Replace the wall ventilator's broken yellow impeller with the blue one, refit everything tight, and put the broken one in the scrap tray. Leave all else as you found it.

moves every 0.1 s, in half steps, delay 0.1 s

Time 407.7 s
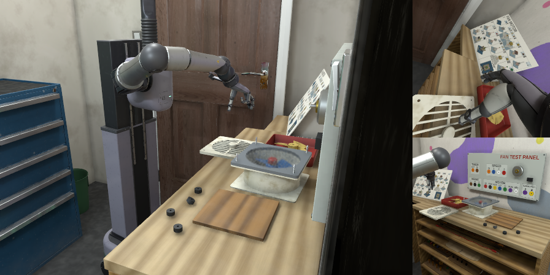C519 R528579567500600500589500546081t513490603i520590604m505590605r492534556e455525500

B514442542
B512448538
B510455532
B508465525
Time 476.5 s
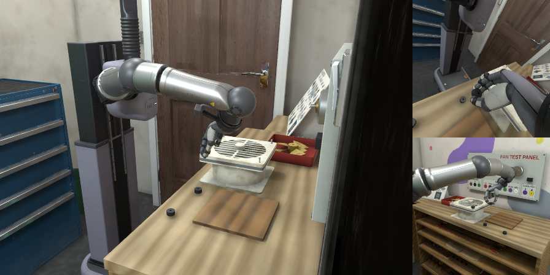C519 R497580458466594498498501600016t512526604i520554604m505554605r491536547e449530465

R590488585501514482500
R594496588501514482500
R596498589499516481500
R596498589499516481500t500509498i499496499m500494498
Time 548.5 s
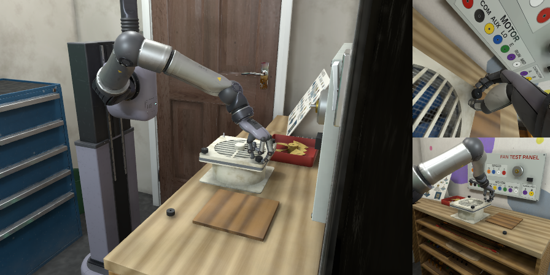C519 R532589465499600500589501453027t513520604i520559606m505559605r492534555e442517467

R500498500500400500500
R502498501500404500500
R500498500500402500500
R500498500501396498500
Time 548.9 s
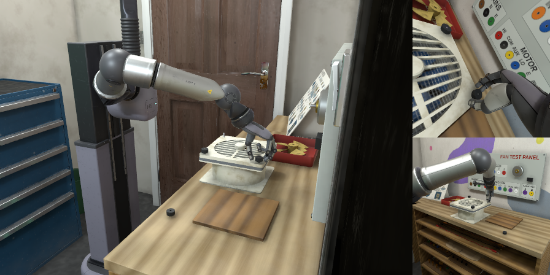C519 R533589465499600500599501512027t513520604i520559606m505559605r492534555e438529460

R500498500501386498500
R499498502501376498500
R501498504501376498500
R500498506501386498500
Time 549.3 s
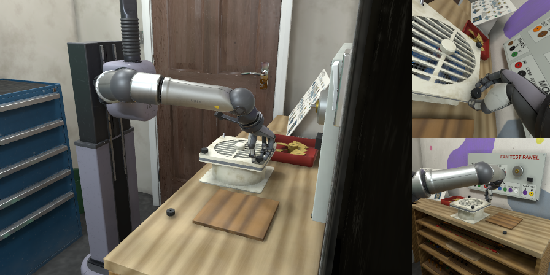C519 R533589465499600500566501575027t513520604i520559606m505559605r492534555e448539462

R499498504501406498500
R497498503501442498500
hold
hold
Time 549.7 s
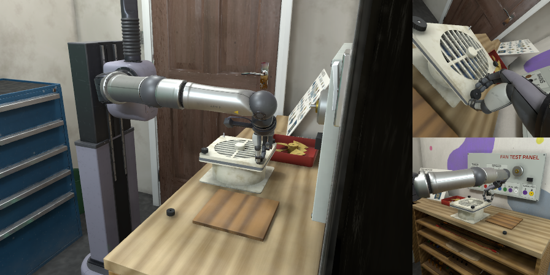C519 R533590465500600501529499596027t513520604i520559606m505559605r492534555e461543471

hold
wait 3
R499498502
R501500502
hold
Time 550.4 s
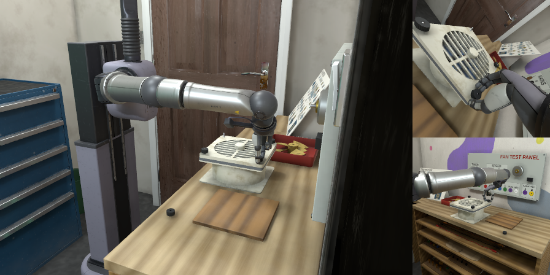C519 R533589465500600500529500596027t513520604i520559606m505559605r492534555e461543471

hold
hold
Rt500501500i500497500m501498500
R498498501500502500500t500504500i500494500m501495500
Ri500494500m500495500
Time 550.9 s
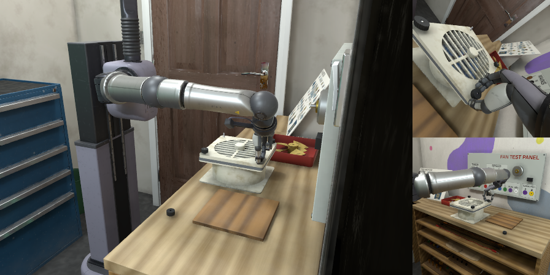C519 R533590465500600500529500596025t513520604i520558606m505558605r492534555e461544471

R499498502500510500500t500504501i500494500m500494500
R499498502500538500500t500504500e454492462
R499498502498572499500t500502499i500498499m500499499
R498496501498600499500t500507497i499496498m500498498r500500499
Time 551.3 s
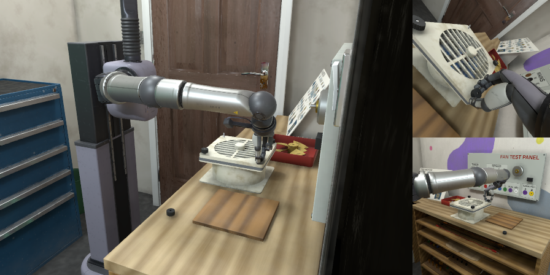C519 R533590465499600500542500591017t513523605i520553606m505552606r492534555e454542466

R497496503500614500500t501510497i499494498m500496498r500500497e402466450
R499496504501616498500t502510497i499493498
R501496504501614496500t502511497i499492498m499494498
R498496506501606496500r500500498
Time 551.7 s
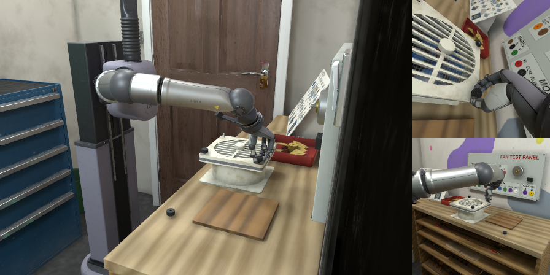C519 R533590465499600499590502543015t512524604i520552605m506552605r492534552e439534459

R498496506503598497500t503513497i498492498m499494498r500500498
R501496504502592499500r500500498e511422534
R501496504500592500500
R501496504500600500500i499492497r500501498e543434555
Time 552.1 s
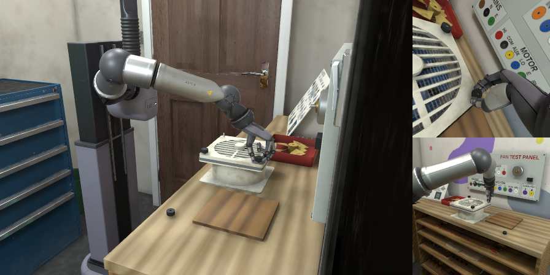C519 R533590465500600500599500484015t511525604i520552606m504552605r492534550e440520464

R501496504500610500500
R501496502498618499500e567462566
R501496502498622499500m500493497r500501498
R501496504498626499500
